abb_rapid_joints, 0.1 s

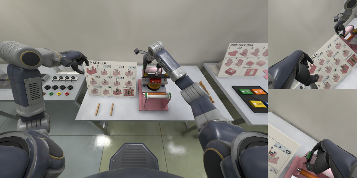R joints 13 70 -54 59 36 -73 36, 692 -83 957, 0 11 -99, 100 -1 0, 24, tips 15 20 125, 15 75 126, 6 44 73, -10 39 63, -22 40 56. L joints 55 60 -36 112 56 -95 8, 500 271 1097, 25 -7 -97, -93 25 -26, 25, tips 15 -19 124, 15 -75 126, 6 -43 74, -10 -40 66, -21 -39 59. Torso joints 560. Base. Head 0 52. Camera 109 1 1414, 61 0 -79, 0 -100 0
T_ROB_R: MoveAbsJ [12.8,69.6,-53.6,58.6,36.1,-73.1,35.7], vmax, fine, tool0;
T_ROB_R: g_MoveTo 24.3;
T_ROB_R: Set_thumb [15.0,19.8,124.7];
T_ROB_R: Set_index [15.1,74.7,125.6];
T_ROB_R: Set_middle [6.4,43.6,72.5];
T_ROB_R: Set_ring [-9.9,39.4,62.9];
T_ROB_R: Set_little [-22.0,39.7,55.9];
T_ROB_L: MoveAbsJ [55.0,59.6,-36.3,112.3,56.4,-95.3,8.1], vmax, fine, tool0;
T_ROB_L: g_MoveTo 24.7;
T_ROB_L: Set_thumb [14.5,-19.3,124.3];
T_ROB_L: Set_index [14.8,-74.7,125.7];
T_ROB_L: Set_middle [6.1,-43.3,74.0];
T_ROB_L: Set_ring [-9.6,-40.4,65.7];
T_ROB_L: Set_little [-21.4,-39.3,59.4];
Set_torso [559.7];
Set_base [0.0,0.0,0.0];
Set_head [0.0,52.0];

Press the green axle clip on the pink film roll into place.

T_ROB_R: MoveAbsJ [12.4,70.0,-54.4,57.9,35.5,-72.9,38.0], vmax, fine, tool0;
T_ROB_R: g_MoveTo 28.0;
T_ROB_R: Set_thumb [15.0,16.8,124.7];
T_ROB_R: Set_index [15.1,76.7,125.6];
T_ROB_R: Set_middle [6.2,43.6,73.9];
T_ROB_R: Set_ring [-10.0,39.4,64.2];
T_ROB_R: Set_little [-21.1,39.7,57.5];
T_ROB_L: MoveAbsJ [54.9,59.7,-36.3,112.3,56.5,-95.3,8.2], vmax, fine, tool0;
T_ROB_L: Set_thumb [14.6,-19.2,124.3];
T_ROB_L: Set_index [14.8,-74.9,125.5];
T_ROB_L: Set_middle [5.8,-43.5,73.8];
T_ROB_L: Set_ring [-9.7,-40.2,65.5];
T_ROB_L: Set_little [-20.9,-38.8,59.6];
Set_base [-0.1,-0.1,0.0];
Set_head [-0.2,51.9];
